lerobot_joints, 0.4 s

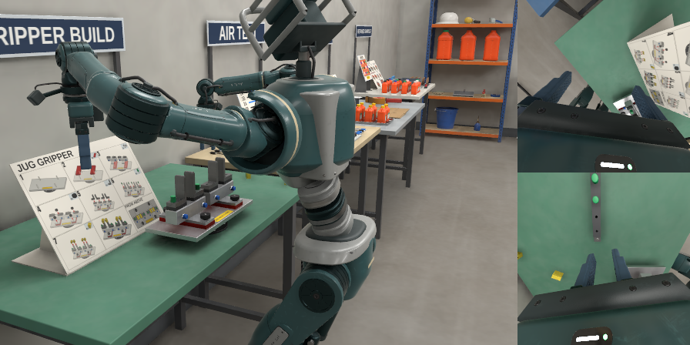R joints 107 54 -112 82 -78 84 101, 517 -353 176, -1 2 -100, -97 -25 1, 30. L joints 143 73 -123 106 -71 104 -103, 381 383 316, 0 0 -100, 71 -71 0, 110. Torso joints 390. Base. Camera -408 1186 578, 41 -87 -27, -91 -43 0
{"right_j1.pos": 106.6, "right_j2.pos": 53.7, "right_j3.pos": -111.8, "right_j4.pos": 81.8, "right_j5.pos": -77.9, "right_j6.pos": 83.6, "right_j7.pos": 101.3, "right_grip.pos": 27, "left_j1.pos": 143.1, "left_j2.pos": 72.5, "left_j3.pos": -122.7, "left_j4.pos": 106.2, "left_j5.pos": -70.7, "left_j6.pos": 103.6, "left_j7.pos": -103.3, "left_grip.pos": 100, "t1.pos": 390.2, "forward.pos": 0.0, "left.pos": 0.0, "turn_left.pos": 0.0}

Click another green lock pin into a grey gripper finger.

{"right_j1.pos": 97.9, "right_j2.pos": 53.0, "right_j3.pos": -112.5, "right_j4.pos": 67.1, "right_j5.pos": -78.0, "right_j6.pos": 77.2, "right_j7.pos": 99.0, "right_grip.pos": 27, "left_j1.pos": 143.1, "left_j2.pos": 72.5, "left_j3.pos": -122.7, "left_j4.pos": 106.2, "left_j5.pos": -70.7, "left_j6.pos": 103.6, "left_j7.pos": -103.3, "left_grip.pos": 100, "t1.pos": 390.2, "forward.pos": 0.0, "left.pos": 0.0, "turn_left.pos": 0.0}
